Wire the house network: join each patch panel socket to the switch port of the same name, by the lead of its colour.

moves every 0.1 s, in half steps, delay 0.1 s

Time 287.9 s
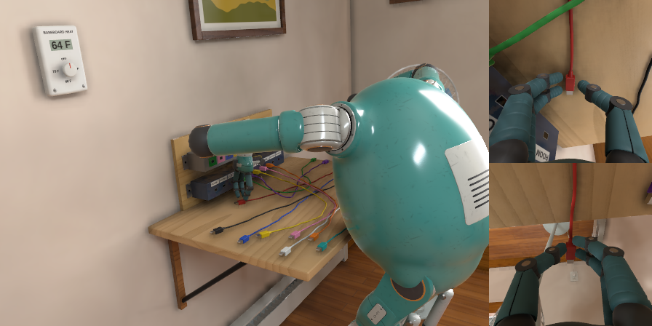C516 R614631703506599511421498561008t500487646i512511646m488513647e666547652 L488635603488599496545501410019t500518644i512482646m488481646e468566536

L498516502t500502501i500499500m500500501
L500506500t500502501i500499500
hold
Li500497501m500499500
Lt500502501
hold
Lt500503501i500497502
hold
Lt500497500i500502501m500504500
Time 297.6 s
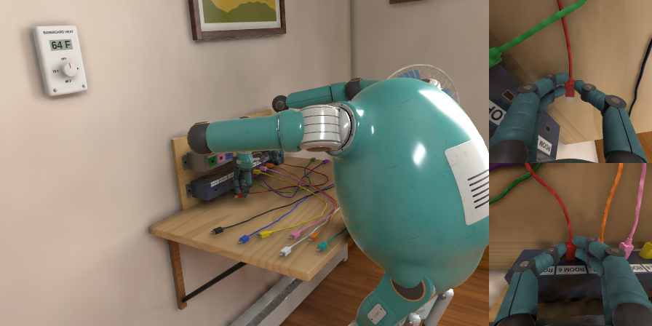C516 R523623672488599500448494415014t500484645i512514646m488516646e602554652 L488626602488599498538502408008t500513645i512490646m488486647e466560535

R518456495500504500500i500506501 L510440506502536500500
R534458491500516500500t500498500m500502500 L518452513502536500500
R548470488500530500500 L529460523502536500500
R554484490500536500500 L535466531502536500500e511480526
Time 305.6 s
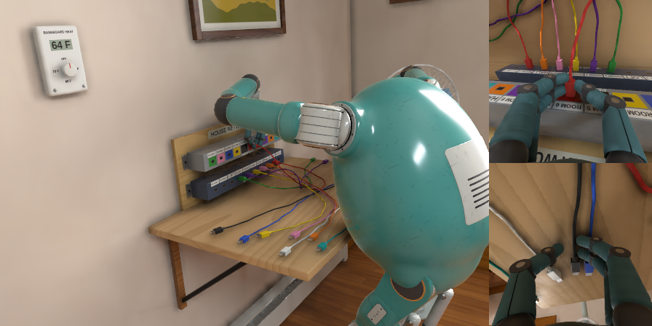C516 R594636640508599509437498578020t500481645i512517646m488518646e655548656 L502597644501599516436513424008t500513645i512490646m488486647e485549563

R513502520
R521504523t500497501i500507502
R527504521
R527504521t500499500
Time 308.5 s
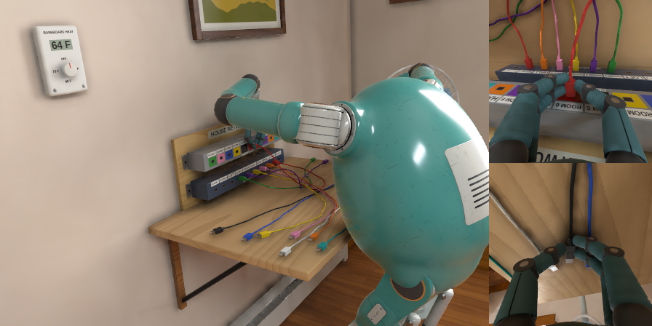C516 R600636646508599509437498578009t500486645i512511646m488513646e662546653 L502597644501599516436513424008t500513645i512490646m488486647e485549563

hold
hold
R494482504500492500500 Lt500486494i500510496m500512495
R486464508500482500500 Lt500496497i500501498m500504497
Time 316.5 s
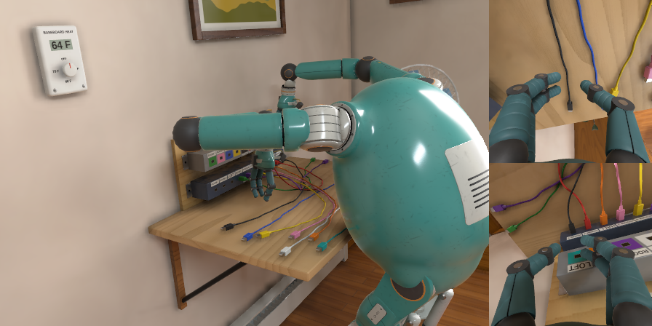C516 R535590679489599508420496440029t500476646i512523647m488523646e616533653 L506623567489599495552502415029t500524645i512478646m488478647e461557517

R566500492500536500500 L512512496
R570520492498534498500
R568534494498532498500e562500506
R562538496500532498500e552496502
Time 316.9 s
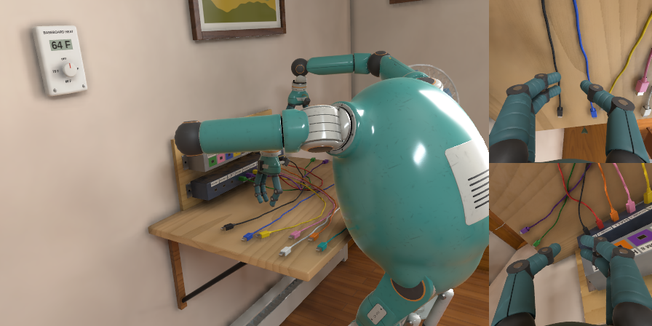C516 R550590678492599511407496464029t500476646i512523647m488523646e629532655 L508625566489599494557502418029t500524645i512478646m488478647e462559518

R562540496500532498500e550504502
R560540496498530498500e550512502
R560542496498530498500e548510500
R558542496500530500500e544508499
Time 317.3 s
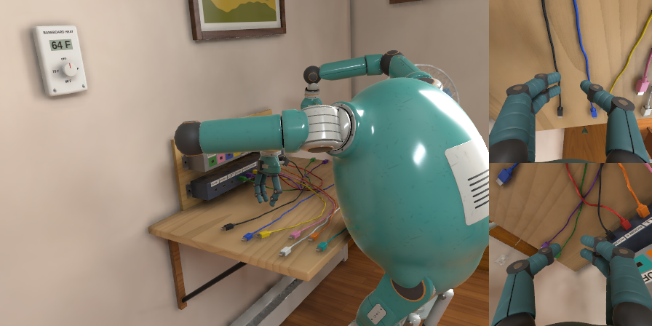C516 R563599677496599512401497486029t500476646i512523647m488523646e640533655 L508625566489599494557502418029t500524645i512478646m488478647e462559518

R558542498500530500500e546506496
R554538498498528498500e540510497
R544532499498524498500e530508497
R532522499500516500500
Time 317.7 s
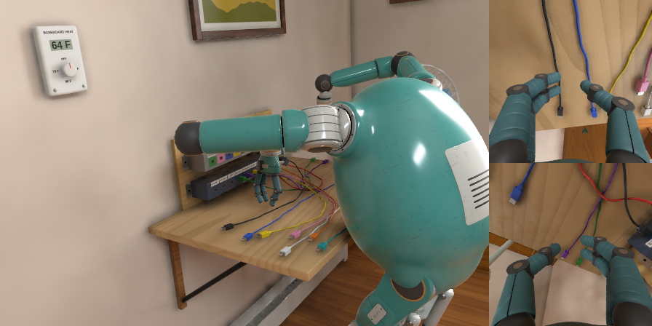C516 R575608676499599512400498508029t500476646i512523647m488523646e649535655 L508625566489599494557502418029t500524645i512478646m488478647e462559518

R516510499500508500500
R506506498
hold
hold
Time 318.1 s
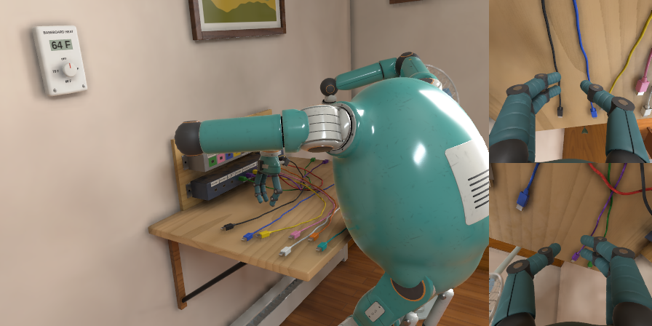C516 R578610676500599512401498514029t500476646i512523647m488523646e651535654 L508625566489599494557502418029t500524645i512478646m488478647e462559518

B499500501
B492499506
B480497515
B466494525
B454492534
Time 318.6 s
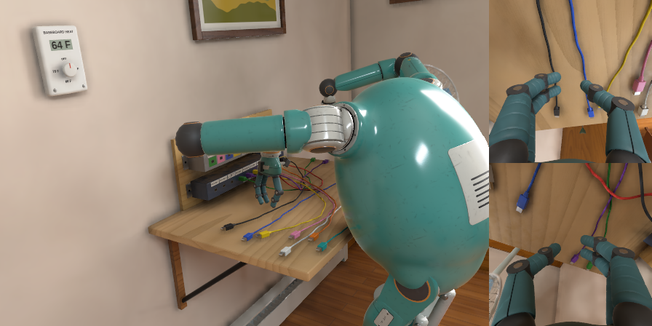C516 R577611672500599512401499511029t500476646i512523647m488523646e651535651 L511625560489599494559501420029t500524645i512478646m488478647e468559507

B446490540
L502498498 B442489543
B440488545
B443489543
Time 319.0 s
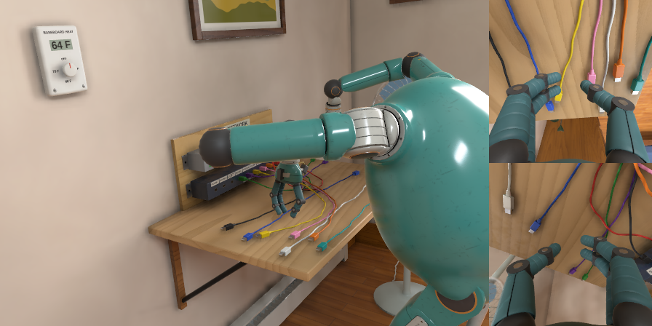C516 R579610653498599512400498498029t500476646i512523647m488523646e654535641 L526625533490599493569502428029t500524645i512478646m488478647e491559474

B450491538
B459493531
B471495522
B486498511
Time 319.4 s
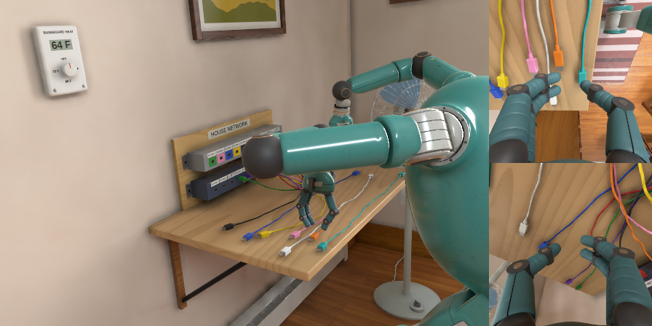C516 R582610636497599512401498488029t500476646i512523647m488523646e657535633 L543624511490599492576502435029t500524645i512478646m488478647e511559451

hold
hold
hold
hold
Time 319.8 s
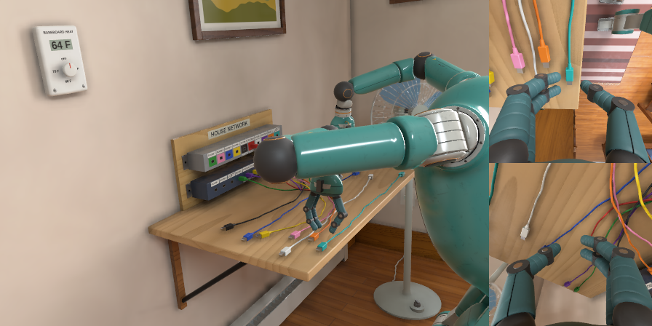C516 R581610635497599512401498486029t500476646i512523647m488523646e657535633 L543625510491599492577502436029t500524645i512478646m488478647e512559450

hold
hold
hold
L500518500500498500500t500496500i500503500m500503499
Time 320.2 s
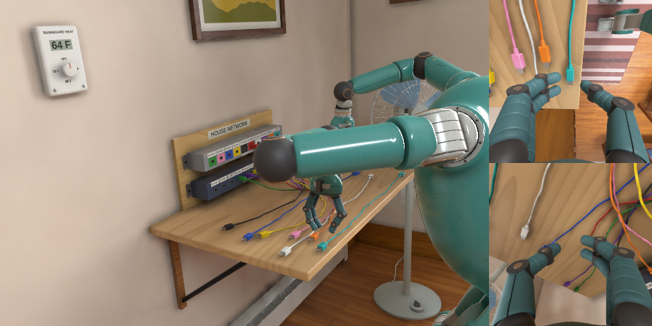C516 R582610634497599512401498486029t500476646i512523647m488523646e657535633 L544625510491599492577502436029t500524645i512478646m488478647e512559450

L500536498500494500500t500496499m500504499
L500544498500494500500t500497500m500503500
L498544498500496500500t500496499i500503499m500504499
L500538500t500491497i500507498m500507498
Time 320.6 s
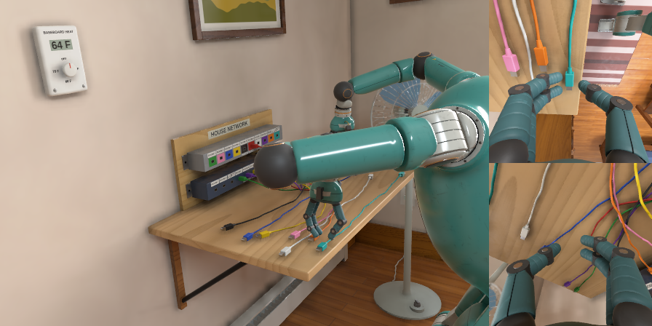C516 R582610634497599512401498486029t500476646i512523647m488523646e657535633 L544632509491599491579502439022t500520645i512480646m488481646e512564450

L500530500t500501500i500500501m500499500
L500516498t500503501i500498501m500498501
L500506498t500505502i500497501m500496501
Li500496502m500498501
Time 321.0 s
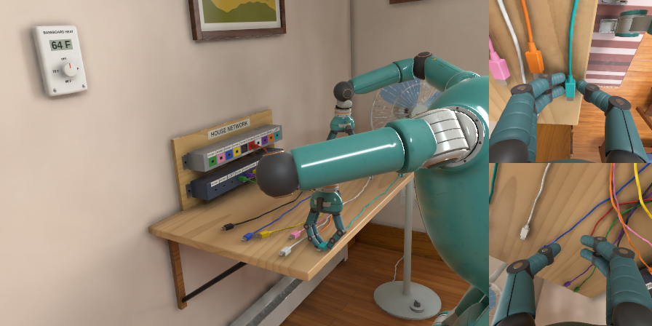C516 R582610634497599512401498486029t500476646i512523647m488523646e657535633 L544637509491599492579502439018t500518644i512484645m488482646e512566450

hold
Lt500503502i500495502
Lt500504502
Lm500501500
Lt500505502i500494503
hold
L498502498t500506502i500493503
L498500496
L498502496t500505501i500492502
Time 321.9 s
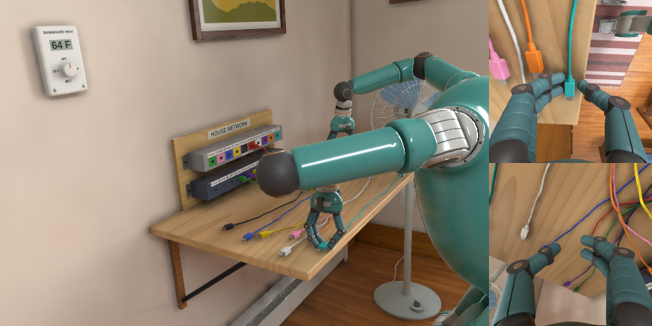C516 R582610634497599512401498486029t500476646i512523647m488523646e657535633 L544636509491599492579502439021t500520646i512483647m488481647e512566450

L498506498t500501500
Lt500498499
L498506498t500497499
Li500493502
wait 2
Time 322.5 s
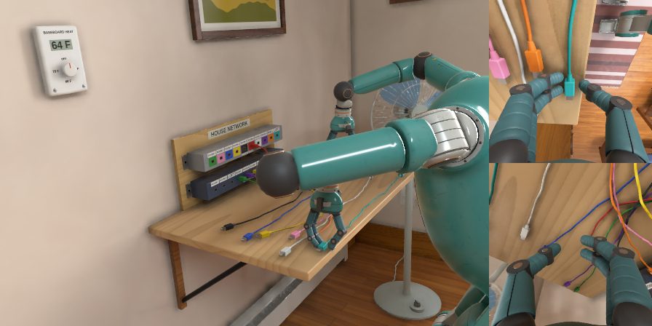C516 R582610634497599512401498486029t500476646i512523647m488523646e657535633 L544637509491599492579502439022t500521646i512481646m488481647e513566449

L498504500t500494500i500502501m500506500
L500502500i500504501
Lt500499500m500506500
Li500506500m500506500
Lm500506500
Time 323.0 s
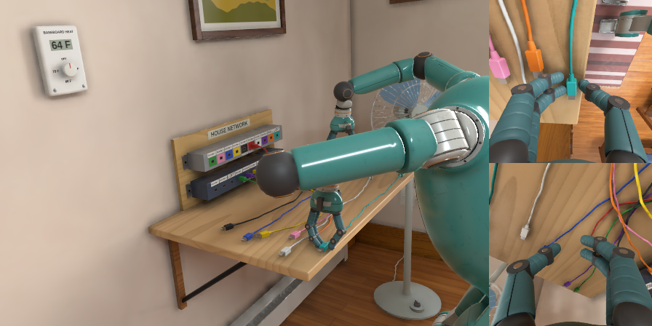C516 R582610634497599512401498486029t500476646i512523647m488523646e657535633 L544636509491599492579502439019t500521647i512483647m488488647e512566450

Li500506500m500506500
Li500506500m500506500
Li500506500m500502500
Lt500498499i500506500m500501499
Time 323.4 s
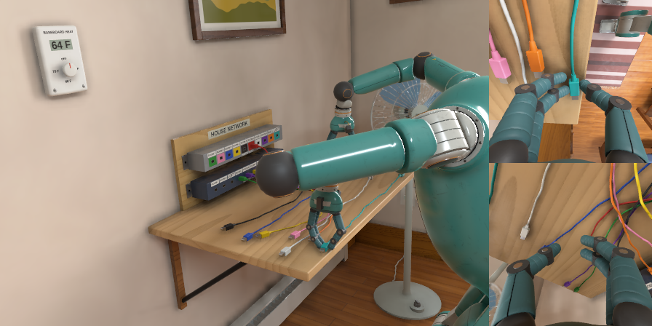C516 R582610634497599512401498486029t500476646i512523647m488523646e657535633 L543636509491599492579503439015t500522647i512487647m488492648e512566450

Li500506500
Li500506500
Li500506499
Lt500492498i500504498m500506498
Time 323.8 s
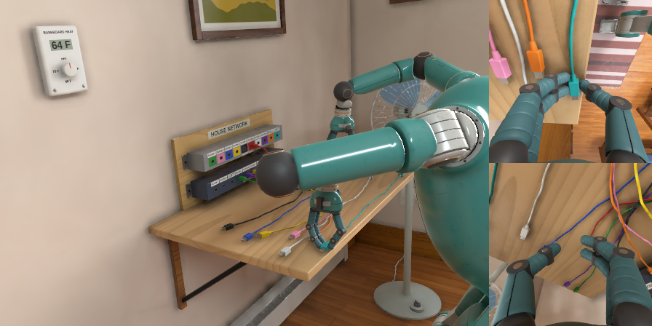C516 R582610634497599512401498486029t500476646i512523647m488523646e657535633 L543636509491599492579503439012t500521646i512492647m488492647e512566450

Lt500486495i500506496m500511495
Lt500482493i500509495m500515493
hold
L498502500i500510495m500513494
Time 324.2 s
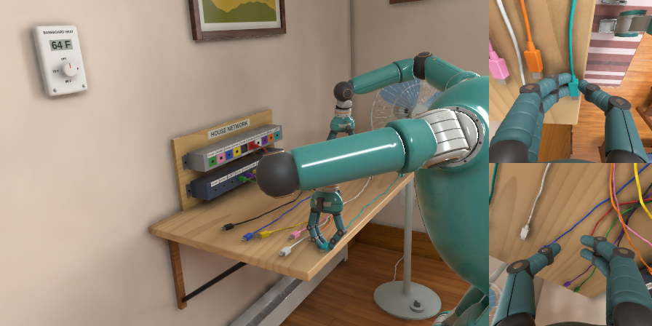C516 R582610634497599512401498486029t500476646i512523647m488523646e657535633 L544637509491599491579502439009t500519645i512493646m488493647e512566450

Lt500489495i500504497m500507496
Lt500498499i500493500m500494499
Lt500504500i500485501m500486500
Lt500506501i500485501m500486500
Lt500506501i500486501m500489500
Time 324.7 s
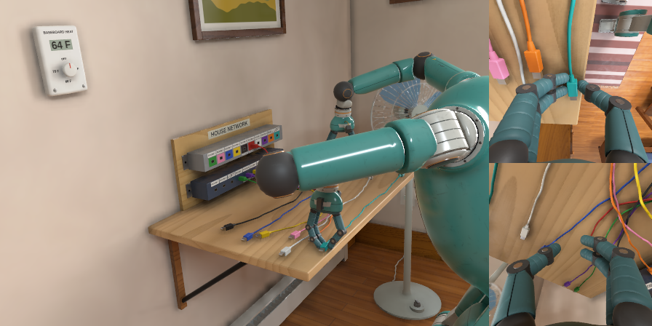C516 R582610634497599512401498486029t500476646i512523647m488523646e657535633 L544637509491599491579502439017t500520645i512485645m488484646e512566450

Lt500505501i500489501m500495500
Lt500502500i500492501m500499500
Lt500499500
Lt500499500
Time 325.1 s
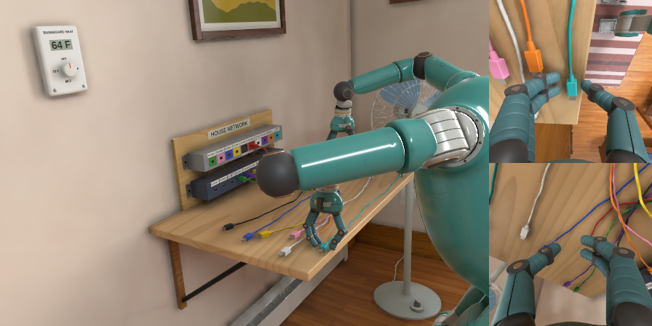C516 R582610634497599512401498486029t500476646i512523647m488523646e657535633 L544637509491599492579502439031t500525645i512475646m488477646e512566450

Li500497502
hold
L500498500i500498502
L500486500i500499501
L500470500i500500501
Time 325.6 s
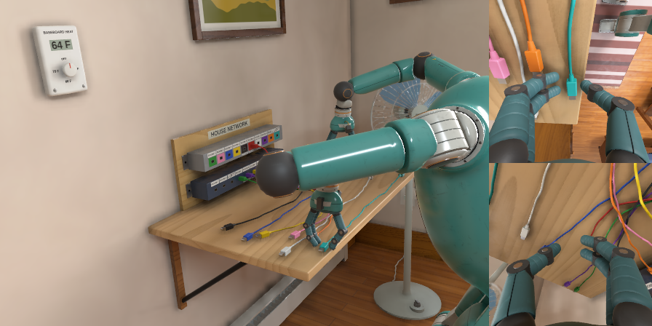C516 R582610634497599512401498486029t500476646i512523647m488523646e657535633 L544636509491599492579502439031t500524646i512474647m488477646e512565450

L500458500i500503499
L500454500i500504499
L500460500
L500470500
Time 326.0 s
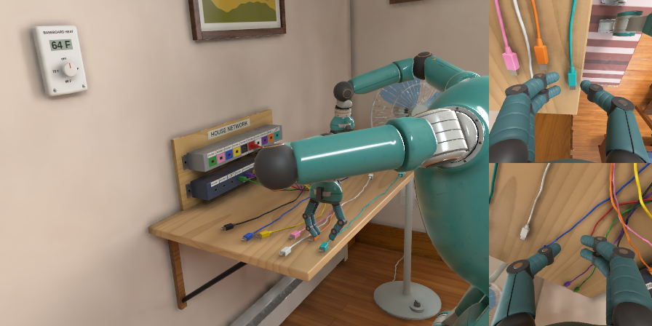C516 R582610634497599512401498486029t500476646i512523647m488523646e657535633 L544627509491599492579502439030t500524646i512476647m488477646e512560449

L500484500
hold
hold
hold
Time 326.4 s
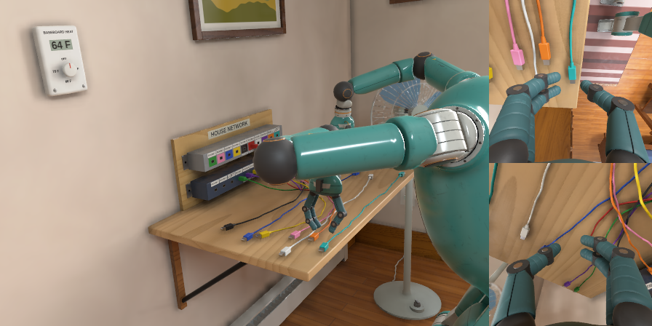C516 R582610634497599512401498486029t500476646i512523647m488523646e657535633 L544624509491599491579502439029t500524646i512477647m488477646e512559449

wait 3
L502518500500494500500t500498500i500501500
L502536498500488500500t500493498i500505499m500504499
L502546498500486500500t500498500i500502500m500501500
L502546498500488500500t500493498i500506499m500505499e500520500
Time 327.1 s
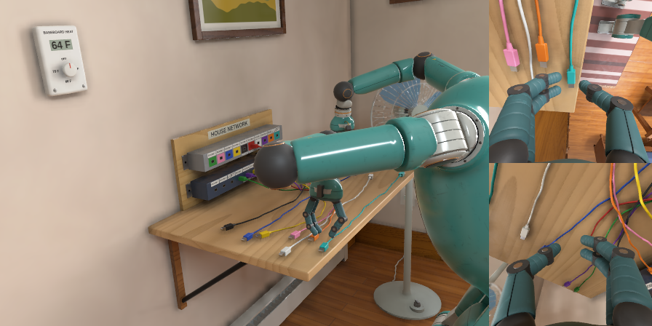C516 R582610634497599512401498486029t500476646i512523647m488523646e657535633 L544630509492599491583502445023t500520645i512480646m488479646e512563450

L500540500t500501501i500501501m500502501
L500530500t500496499i500503499m500503500
L500516500t500502501i500499500m500500501
L500506500t500502501i500499500
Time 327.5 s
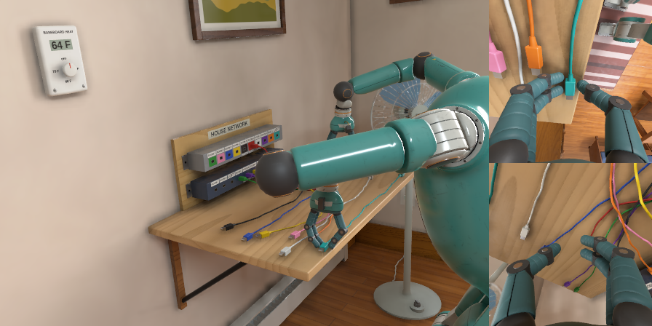C516 R582610634497599512401498486029t500476646i512523647m488523646e657535633 L544637509492599491585502447018t500518644i512483646m488482646e512566450

hold
Lt500503501i500498502
Li500497502
Lt500504501
Lt500504501
Li500496502
Lt500498501i500501501m500505500
L502504498t500496501i500503501
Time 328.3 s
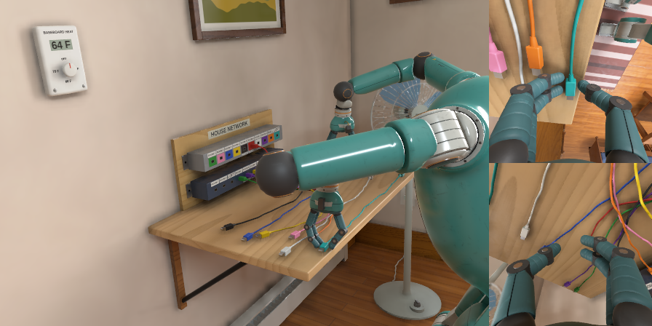C516 R582610634497599512401498486029t500476646i512523647m488523646e657535633 L544637509492599491585502447020t500519645i512483646m488482647e512566450

L502502498i500504501m500506500
Lt500494500i500505500m500506500
L502504498t500494500i500506500m500506500
Lt500499499i500506499m500501499
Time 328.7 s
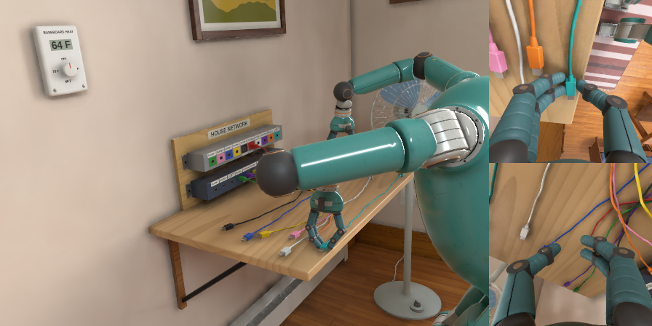C516 R582610634497599512401498486029t500476646i512523647m488523646e657535633 L544636509492599491585502447012t500515646i512486647m488486648e512566450

Li500506500
Lt500495498i500502499m500506498
Lt500488496i500506498m500510497
Lt500482493i500509496m500514495
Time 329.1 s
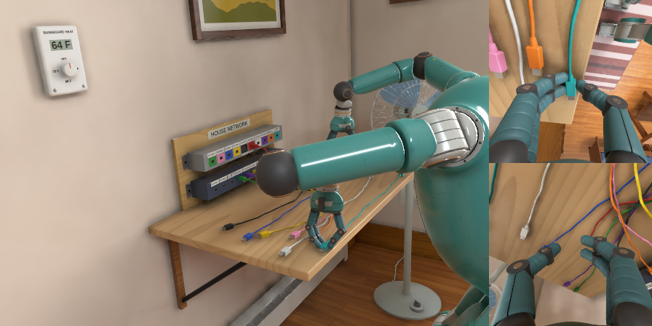C516 R582610634497599512401498486029t500476646i512523647m488523646e657535633 L544636509492599491585502447010t500515646i512488646m488487647e512566450

Lt500482492i500512495m500515494
hold
hold
hold
L494482490
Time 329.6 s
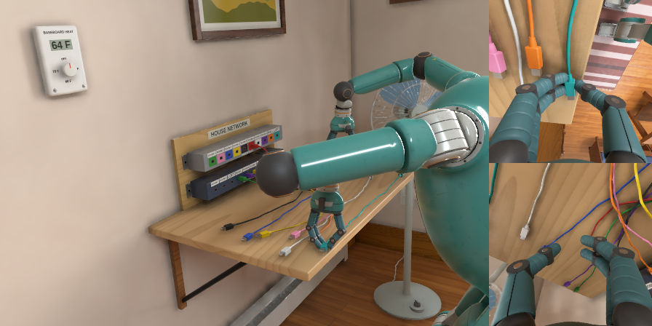C516 R582610634497599512401498486029t500476646i512523647m488523646e657535633 L544637509492599491585502447008t500513645i512488646m488487647e512566450

L483462485500506500500
L476464499500518500500
L474480515500530500500
L475494527500536500500
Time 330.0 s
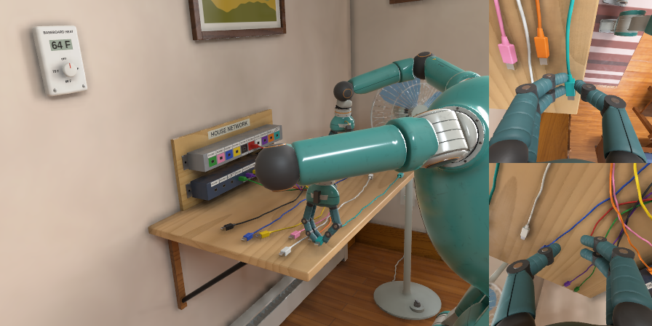C516 R582610634497599512401498486029t500476646i512523647m488523646e657535633 L540630508491599492578502437008t500513645i512488646m488487647e512561447

L475500531500538500500
L475500531500540500500
L475500531500540500500
L475500531500538500500
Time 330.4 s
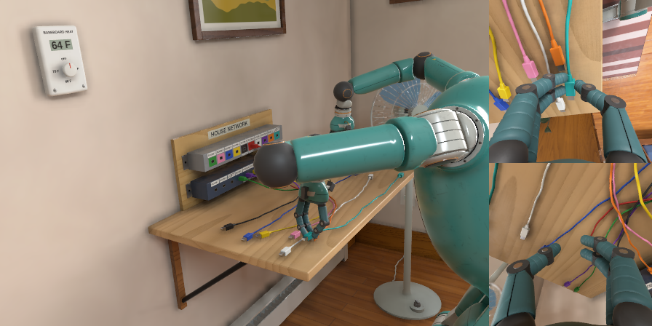C516 R582610634497599512401498486029t500476646i512523647m488523646e657535633 L534630515489599495556502417008t500513645i512488646m488487647e512561450

L477502531500538500500
L477502531500536502500
L479500527500534502500
L483498521502528500500e500492510
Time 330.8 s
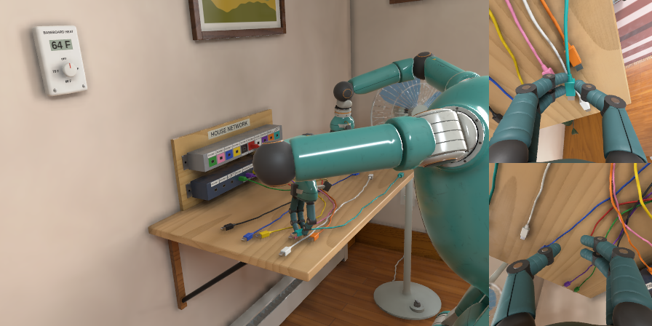C516 R582610634497599512401498486029t500476646i512523647m488523646e657535633 L529631521488599497532501405008t500513645i512488646m488487647e512561454

L488500514502518500500
L492500506500508500500
L498502502
hold
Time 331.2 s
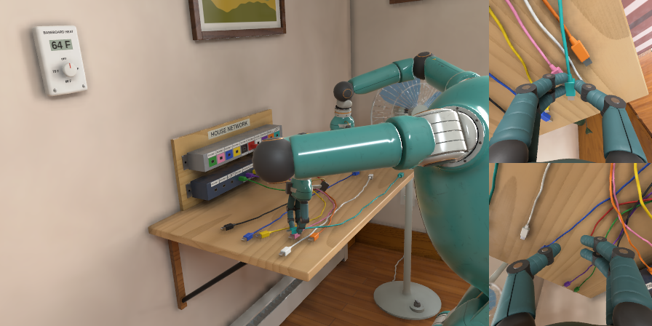C516 R582610634497599512401498486029t500476646i512523647m488523646e657535633 L528631523488599499523502403008t500513645i512488646m488487647e512560454

hold
B501500500
B509497497
B522493492
B536488486
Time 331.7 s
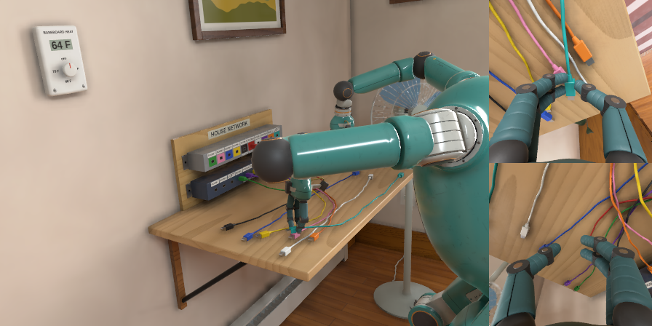C516 R581609638496599512401498487029t500476646i512523647m488523646e656535636 L526630527487599499522502403008t500513645i512488646m488487647e509560459

B547484483
B551482481
B550482482
L502498500 B542485484
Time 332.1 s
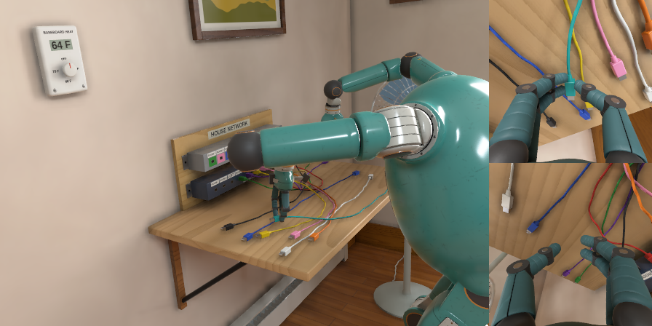C516 R576610661497599512400498493029t500476646i512523647m488523646e651535654 L515631553488599499517502402008t500513645i512488646m488487647e494560485

B531489488
B516495494
hold
hold
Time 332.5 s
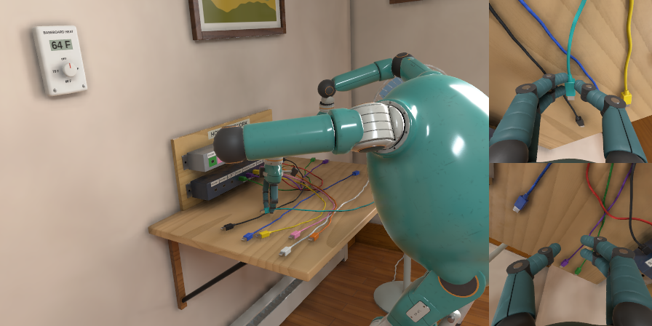C516 R574610670498599512400498495029t500476646i512523647m488523646e649535661 L511631564488599499515501401008t500513645i512488646m488487647e489560496

hold
hold
hold
hold
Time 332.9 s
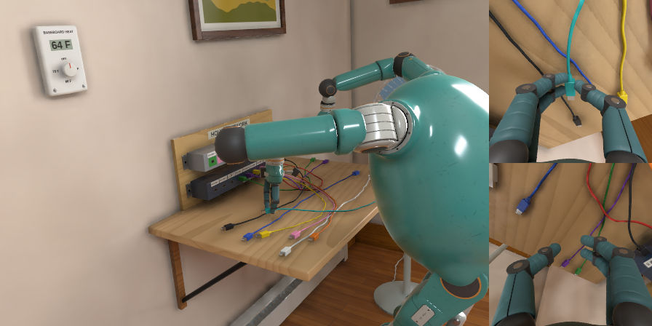C516 R574610669498599512400498495029t500476646i512523647m488523646e650535661 L511631563488599500515502401008t500513645i512488646m488487647e489560495

hold
L496500510500508500500
L491500522500518500500
L485502533500526500500
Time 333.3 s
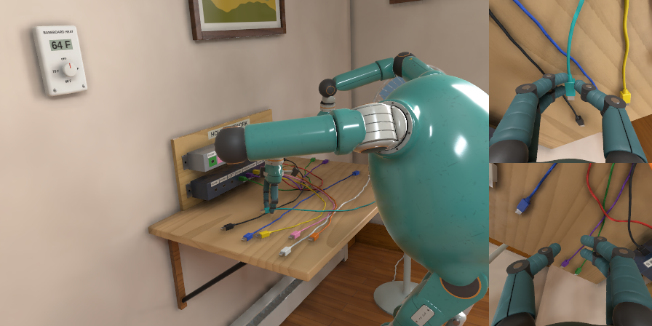C516 R575610669498599512400498495029t500476646i512523647m488523646e650535661 L510631565488599501509502400008t500513645i512488646m488487647e489560497

L483502539500532500500
L481500543500536500500
L481500545502538500500
L481502545502538500500
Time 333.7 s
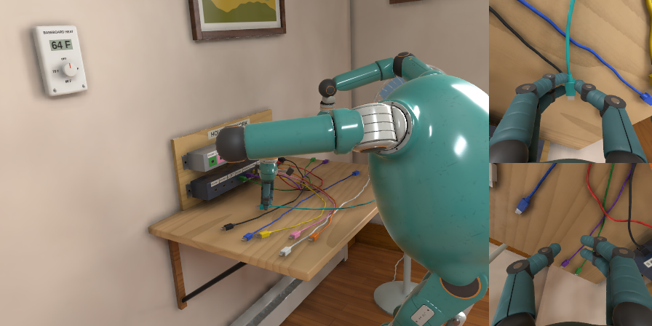C516 R575610669498599512400498495029t500476646i512523647m488523646e650535661 L506631574489599504483502402008t500513645i512488646m488487647e490561502

L479500545500538502500
L480500547500538502500
L482498551502538500500
L482494561502536500500
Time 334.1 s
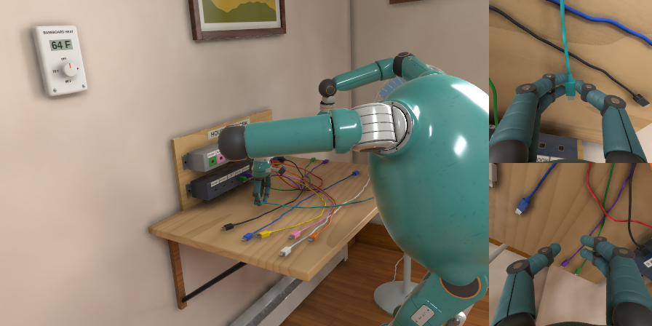C516 R575610669498599512400498495029t500476646i512523647m488523646e650535661 L502631585490599507455502411008t500513645i512488646m488487647e491562509

L480484575502534500500
L477472581502528500500e516486561
L473464581504522498500
L464466569506518498500
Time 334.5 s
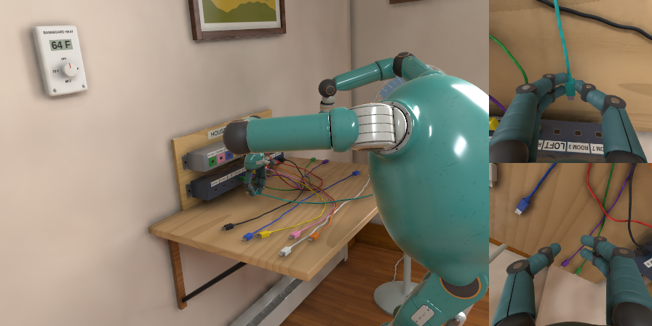C516 R575610669498599512400498495029t500476646i512523647m488523646e649536661 L497626602493599510437504422008t500513645i512488646m488487647e494560522

L458478555508516498500
L459492541
L467500529
L482502515
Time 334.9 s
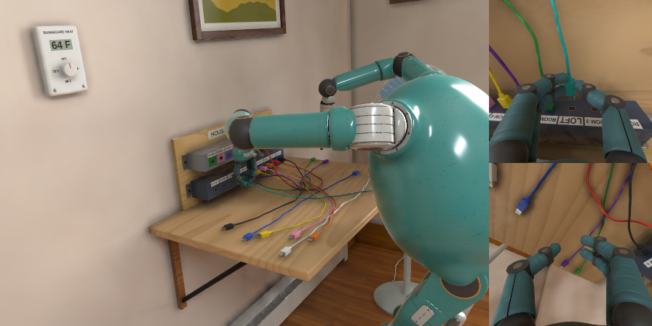C516 R574610669498599512400498495029t500476646i512523647m488523646e650535661 L488623612495599514432507427008t500513645i512488646m488487647e497560529

L494500504500500500500
hold
hold
hold
L494502504500502504500
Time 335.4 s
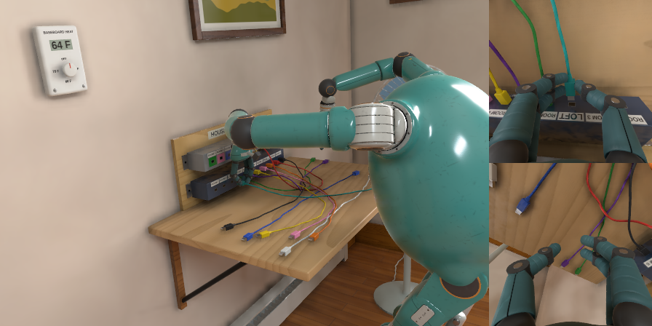C516 R574610669498599512400498495029t500476646i512523647m488523646e650535661 L488623612495599514432507427008t500513645i512488646m488487647e497560530

L486502508500502506500
L484502513500502506500
L484500511
L486500510500500502500
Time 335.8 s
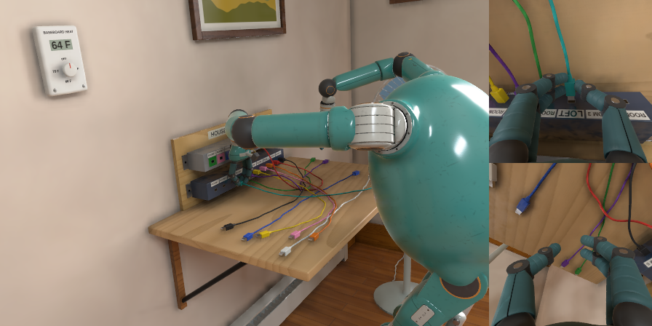C516 R575610669498599512400498495029t500476646i512523647m488523646e650536661 L485624614492599514431505428008t500513645i512488646m488487647e499561532

L486500510
hold
L494498504
hold
